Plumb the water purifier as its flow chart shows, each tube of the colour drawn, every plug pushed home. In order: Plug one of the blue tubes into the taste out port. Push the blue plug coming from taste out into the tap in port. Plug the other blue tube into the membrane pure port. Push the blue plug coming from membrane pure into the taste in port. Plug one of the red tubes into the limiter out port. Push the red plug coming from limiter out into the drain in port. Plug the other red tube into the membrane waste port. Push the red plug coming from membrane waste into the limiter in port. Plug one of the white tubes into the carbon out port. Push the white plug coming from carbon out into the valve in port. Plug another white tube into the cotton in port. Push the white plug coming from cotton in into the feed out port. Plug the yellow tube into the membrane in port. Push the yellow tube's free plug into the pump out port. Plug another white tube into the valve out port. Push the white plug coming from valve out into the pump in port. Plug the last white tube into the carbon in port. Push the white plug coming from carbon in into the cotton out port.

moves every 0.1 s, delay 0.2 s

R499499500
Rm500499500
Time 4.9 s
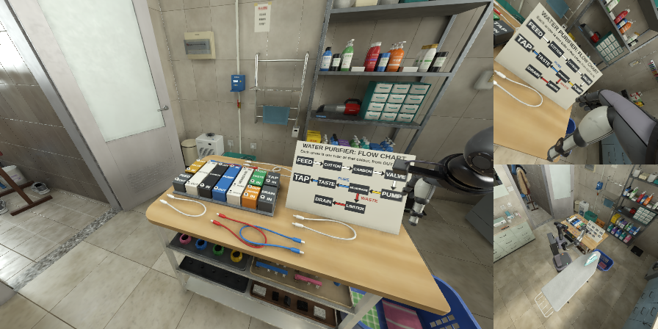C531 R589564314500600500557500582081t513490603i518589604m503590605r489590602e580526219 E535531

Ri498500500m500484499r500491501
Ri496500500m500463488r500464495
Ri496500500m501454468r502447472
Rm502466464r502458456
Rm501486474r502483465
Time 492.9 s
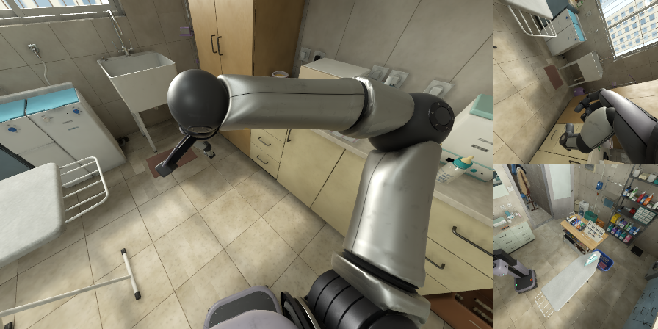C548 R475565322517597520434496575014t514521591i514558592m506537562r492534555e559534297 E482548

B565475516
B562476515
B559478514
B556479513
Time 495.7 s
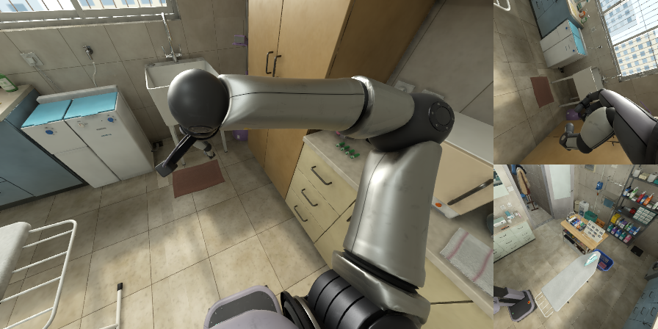C548 R475565322517597520434496575014t514521591i514558592m506537562r492534555e560534297 E482548

B571488546
B573488547
B575488549
B577488549
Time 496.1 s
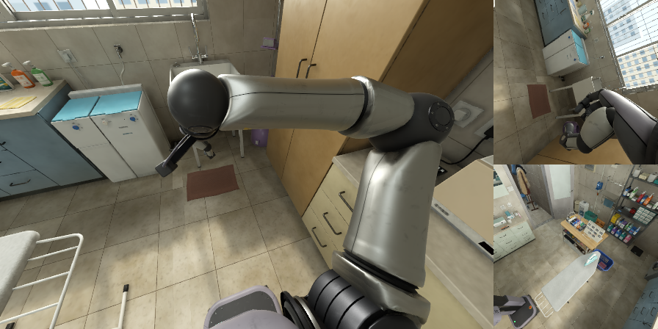C548 R475565322517597520434496575014t514521591i514558592m506537562r492534555e560534296 E482548

B577488549
B577488549
B576488549
B574488548
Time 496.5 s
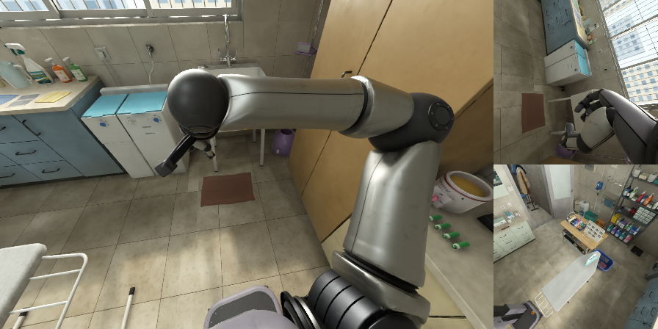C548 R475565321517597520434496575014t514521591i514558592m506537562r492534555e560534296 E482548

B572488546
B570489545
B567489543
B563490540
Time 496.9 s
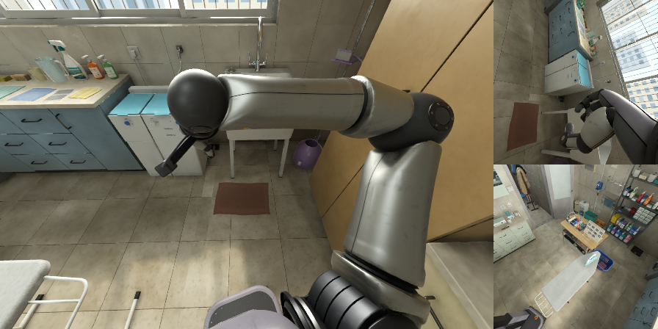C548 R475565322517597520434496575014t514521591i514558592m506537562r492534555e560534296 E482548

B558490537
B554491535
B549491532
B543492528
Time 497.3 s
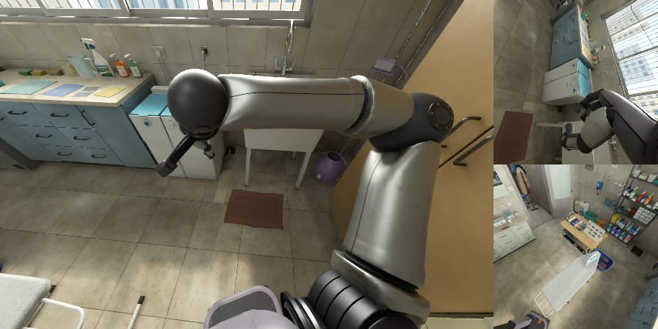C548 R475565321517597519434497575014t514521591i514558592m506537562r492534555e560534297 E482548

B537493524
B532494520
B526495516
B519496512
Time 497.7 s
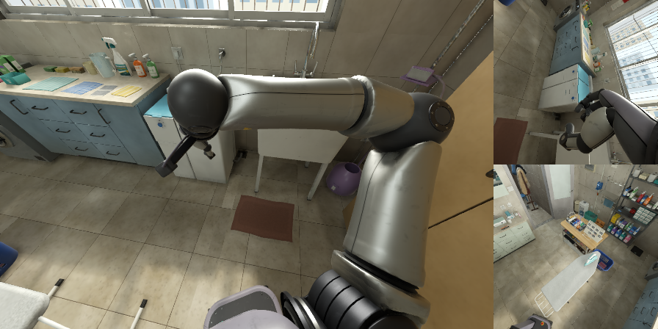C548 R475565321517597519434497575014t514521591i514558592m506537562r492534555e559534298 E482548

B511498508
B505499504
B505499505
B511496513
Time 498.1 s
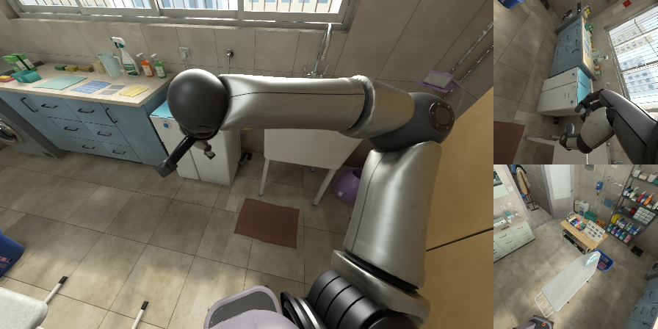C548 R475565321517597519434497575014t514521591i514558592m506537562r492534555e559533300 E482548

B521493524
B530490535
B539487545
B547485554
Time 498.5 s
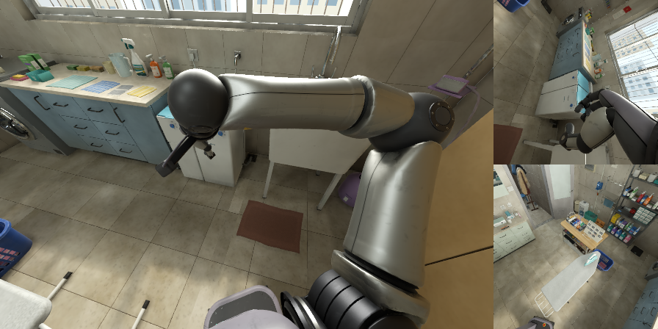C548 R475564322517597520434496575014t514521591i514558592m506537562r492534555e559534300 E482548

B554484562
B560483568
B565482574
B568481578
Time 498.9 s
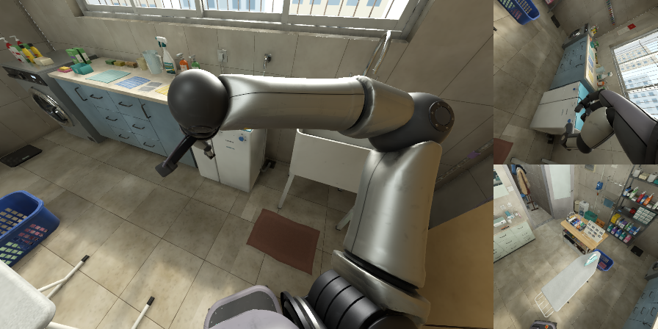C548 R475565322517597520434496575014t514521591i514558592m506537562r492534555e560534297 E482548

B570480580
B571480581
B570480581
B568481579
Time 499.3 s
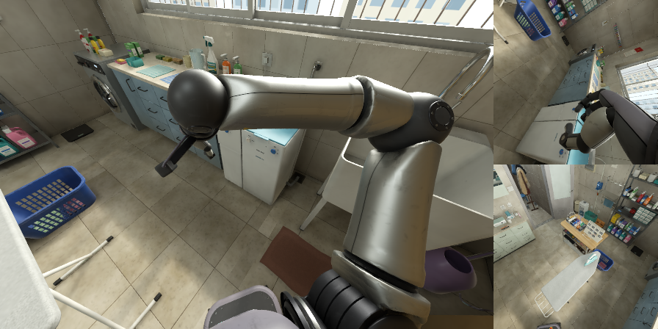C548 R475565322517597520434496575014t514521591i514558592m506537562r492534555e560534296 E482548

B565482575
B561483569
B555484563
B548485555
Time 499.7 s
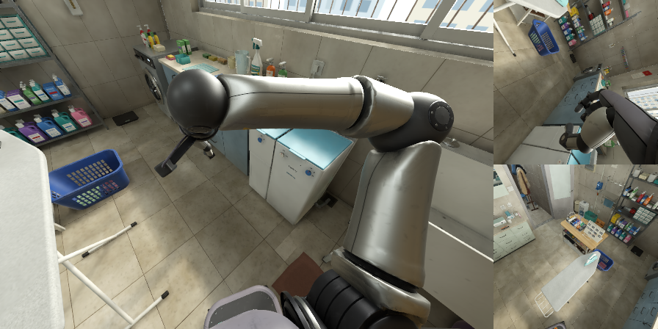C548 R475565321517597519434496575014t514521591i514558592m506537562r492534555e560534296 E482548

B540487546
B531490537
B522493527
B513496516
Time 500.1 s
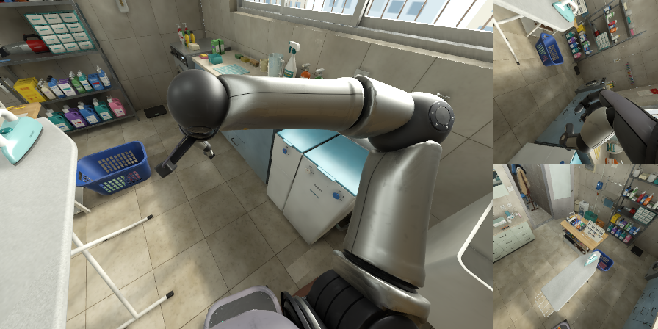C548 R475565321517597519434497575014t514521591i514558592m506537562r492534555e559533298 E482548

B506498506
B506498502
B513497503
B523495507
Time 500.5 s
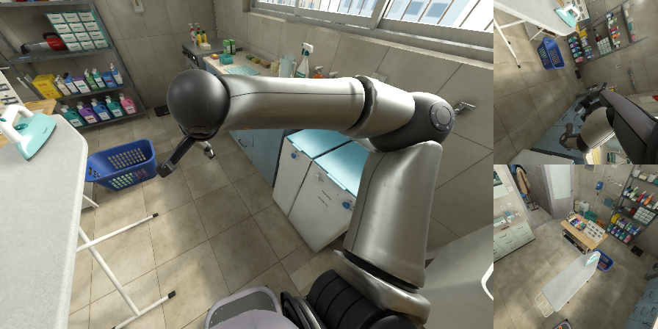C548 R475565321517597520434496575014t514521591i514558592m506537562r492534555e558533301 E482548

B531494510
B539492513
B546491515
B553489518
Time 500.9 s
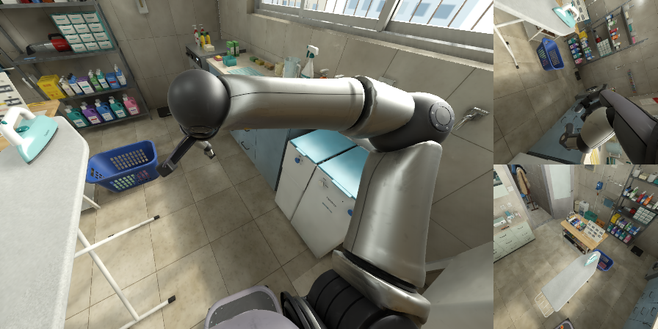C548 R475565322517597520434496575014t514521591i514558592m506537562r492534555e559534299 E482548

B559488520
B564487521
B567487522
B570486523
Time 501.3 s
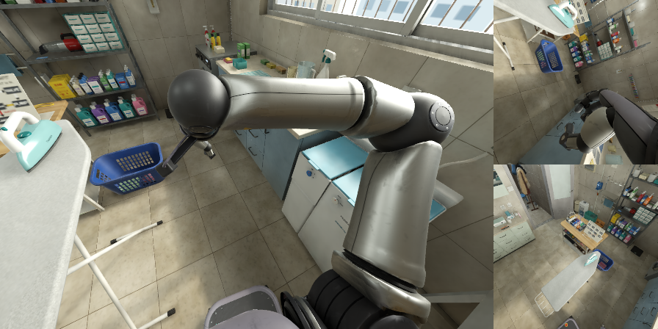C548 R475565322517597520434496575014t514521591i514558592m506537562r492534555e559534298 E482548

B573486524
B574486525
B574486525
B572486524
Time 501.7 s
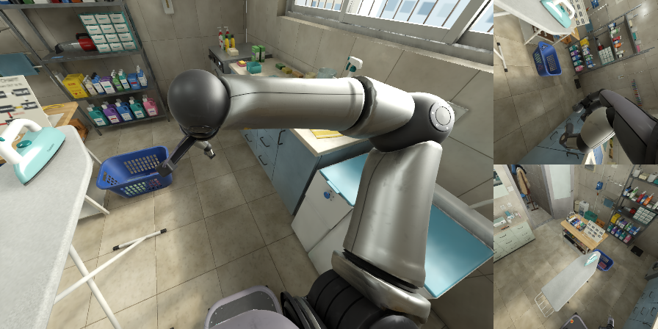C548 R475565322517597520434496575014t514521591i514558592m506537562r492534555e559534297 E482548

B570486523
B567487522
B564487521
B558488520
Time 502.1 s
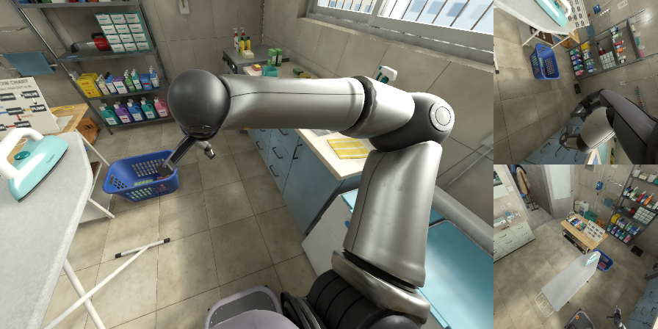C548 R475565322517597520434496575014t514521591i514558592m506537562r492534555e559534297 E482548

B552490518
B546491515
B539492512
B530493510
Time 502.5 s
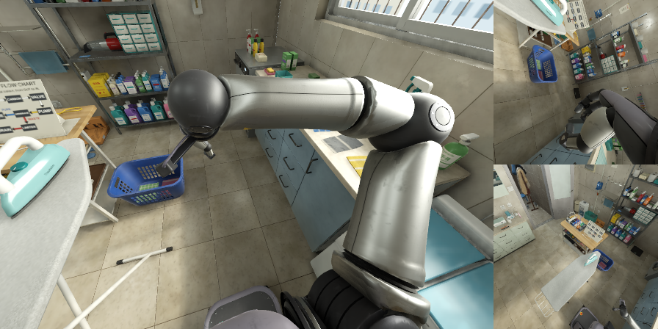C548 R475565321517597519434497575014t514521591i514558592m506537562r492534555e559534298 E482548

B522496508
B514497505
hold
hold
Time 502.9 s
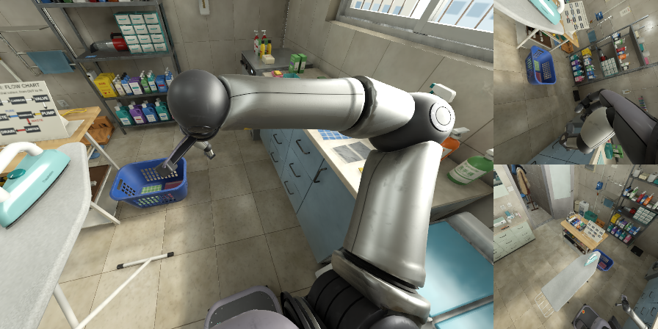C548 R475565321517597519434496575014t514521591i514558592m506537562r492534555e559534299 E482548

hold
hold
hold
hold
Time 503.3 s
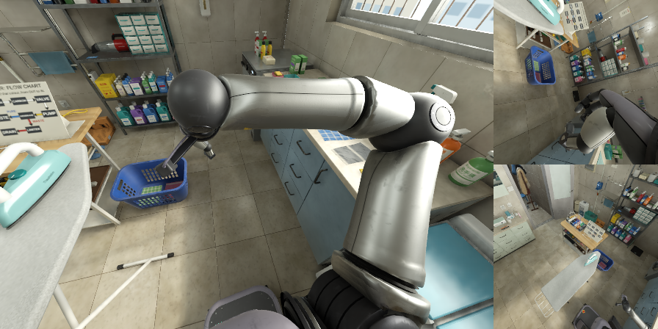C548 R475565322517597520434496575014t514521591i514558592m506537562r492534555e558534301 E482548

B503500500
B507499500
B512498500
B517497501
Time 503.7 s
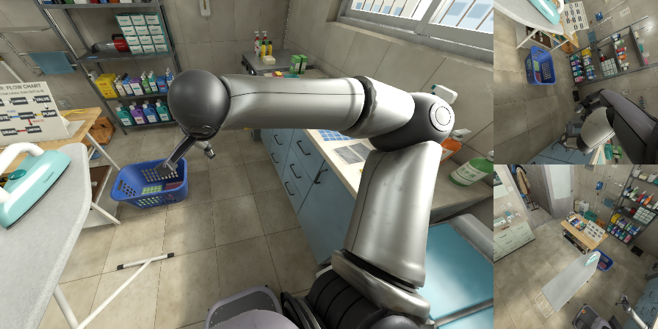C548 R475565322517597520434496575014t514521591i514558592m506537562r492534555e558534301 E482548

B523497501
B528496501
B532495500
B536495501
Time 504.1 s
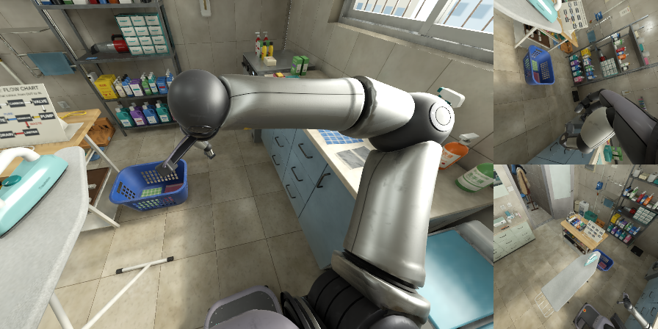C548 R475565322517597520434496575014t514521591i514558592m506537562r492534555e558534300 E482548

B541494501
B545493501
B549493501
B553493501
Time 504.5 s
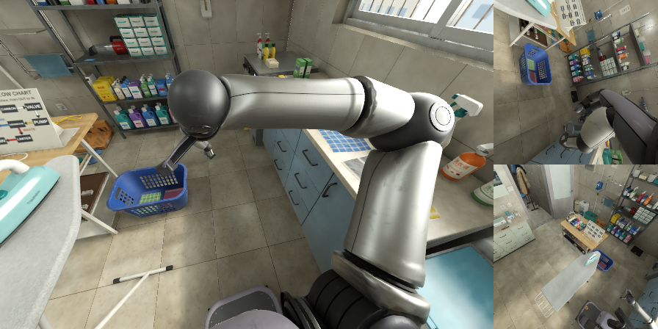C548 R475565322517597520434496575014t514521591i514558592m506537562r492534555e559534299 E482548

B557492501
B561491501
B564491502
B566490502
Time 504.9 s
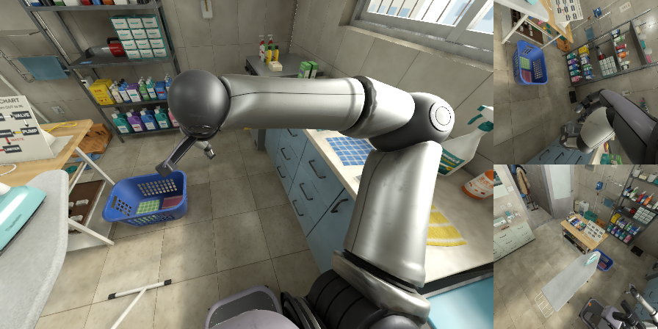C548 R475565322517597520434496575014t514521591i514558592m506537562r492534555e559534298 E482548

B569490502
B571490502
B574490502
B575489502
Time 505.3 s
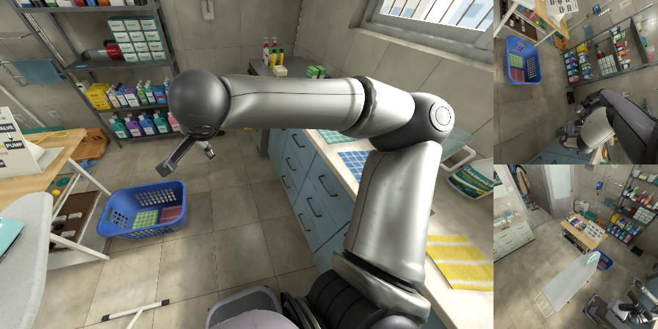C548 R475565322517597520434496575014t514521591i514558592m506537562r492534555e559534298 E482548

B577489501
B577489501
B578489502
B579488502
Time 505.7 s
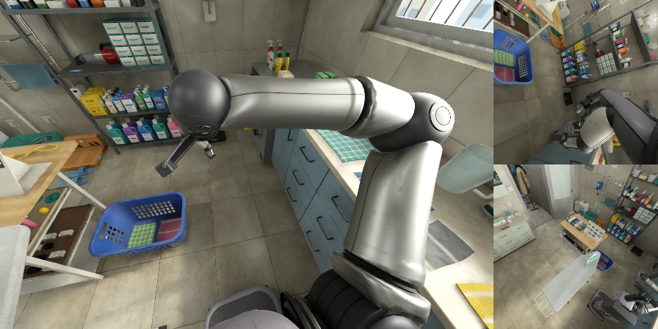C548 R475565322517597520434496575014t514521591i514558592m506537562r492534555e559534297 E482548

B579488502
B579488502
B578489502
B578489502
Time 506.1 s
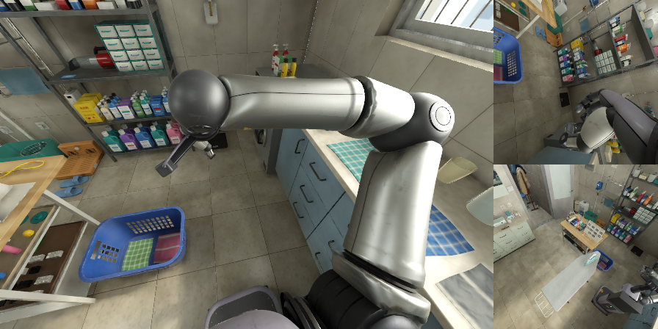C548 R475565322517597520434496575014t514521591i514558592m506537562r492534555e559534297 E482548

B577489502
B575489502
B573490502
B571490502
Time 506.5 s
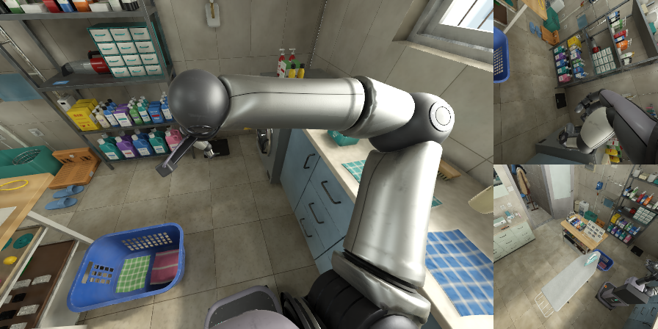C548 R475565322517597520434496575014t514521591i514558592m506537562r492534555e559534297 E482548

B569490501
B566490501
B563491501
B559492502
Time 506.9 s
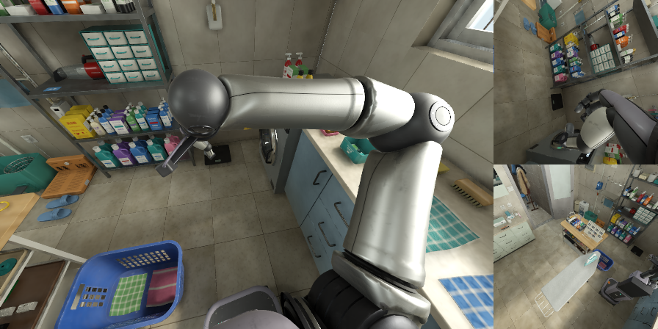C548 R475565322517597520434496575014t514521591i514558592m506537562r492534555e559534298 E482548

B556492502
B552492501
B549493501
B545494501
